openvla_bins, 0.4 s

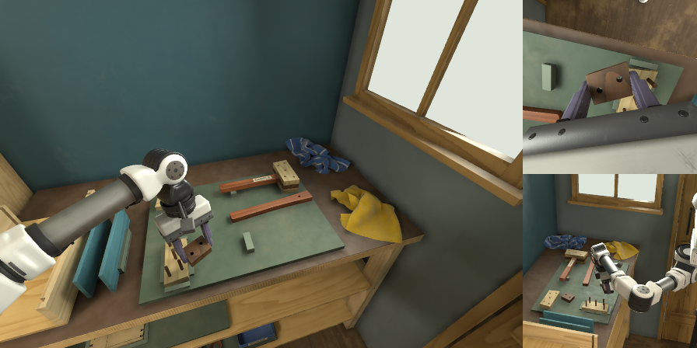R -156 180 553, 13 87 48, -75 40 -53, 57. Base. Camera 593, 0 -79 -61

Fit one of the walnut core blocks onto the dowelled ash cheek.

104 133 124 120 176 157 109 128 128 128
